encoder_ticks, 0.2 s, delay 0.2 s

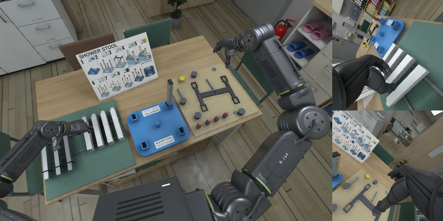R joints 119 62 -102 76 97 -70 5, 595 -400 1149, 0 0 -100, 99 16 0, 81, tips 13 -10 103, 18 89 104, 3 90 105, -11 90 102, -24 88 86. L joints 74 66 -87 97 103 -52 -66, 517 282 875, 23 14 -96, -13 99 11, 31, tips 13 -18 104, 20 -61 105, 5 -61 105, -8 -34 55, -18 -33 50. Torso joints 701. Base. Camera 130 -31 1683, 45 -13 -88, -24 -97 2
3404,2750,887,2911,3147,1255,2108,81,13,-10,103,18,89,104,3,90,105,-11,90,102,-24,88,86,2884,2798,1062,3146,3220,1461,1297,31,13,-18,104,20,-61,105,5,-61,105,-8,-34,55,-18,-33,50,701,0,0,2048

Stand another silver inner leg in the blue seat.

3403,2750,886,2912,3147,1257,2109,81,13,-10,103,18,89,104,3,90,105,-11,90,102,-24,88,86,2819,2835,1071,2920,3456,1319,1035,31,13,-18,104,20,-61,105,5,-62,105,-9,-34,54,-18,-33,50,702,0,0,2048
